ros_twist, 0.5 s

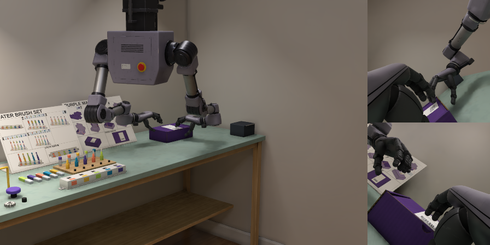R 508 8 67, -2 67 -74, -2 74 67, 62, tips 16 7 124, 24 85 125, 5 85 125, -14 85 122, -36 85 110. L 353 97 112, 59 -39 -71, -59 39 -71, 47, tips 15 -16 124, 23 -78 125, 5 -78 125, -14 -78 122, -35 -78 110. Base. Camera -2168 -1206 693, 89 40 -19, 41 -91 0

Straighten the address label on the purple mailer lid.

right_twist: {linear: {x: -0.003, y: -0.069, z: 0.127}, angular: {x: 0.12, y: 0.01, z: 0.00}}
right_gripper: {position: 0.062}
right_thumb: {thumb_x: -0.002, thumb_y: 0.003, thumb_z: 0.000}
right_index: {index_x: 0.000, index_y: 0.000, index_z: 0.000}
right_middle: {middle_x: 0.000, middle_y: 0.000, middle_z: 0.000}
right_ring: {ring_x: 0.000, ring_y: 0.000, ring_z: 0.000}
right_little: {little_x: 0.000, little_y: 0.002, little_z: 0.000}
left_twist: {linear: {x: -0.076, y: -0.014, z: 0.065}, angular: {x: 0.01, y: 0.00, z: -0.16}}
left_gripper: {position: 0.046}
left_thumb: {thumb_x: 0.000, thumb_y: 0.000, thumb_z: 0.000}
left_index: {index_x: 0.000, index_y: 0.000, index_z: 0.000}
left_middle: {middle_x: 0.000, middle_y: 0.000, middle_z: 0.000}
left_ring: {ring_x: 0.000, ring_y: 0.000, ring_z: 0.000}
left_little: {little_x: 0.000, little_y: 0.000, little_z: 0.000}
cmd_vel: {linear: {x: 0.000, y: 0.000}, angular: {z: 0.000}}
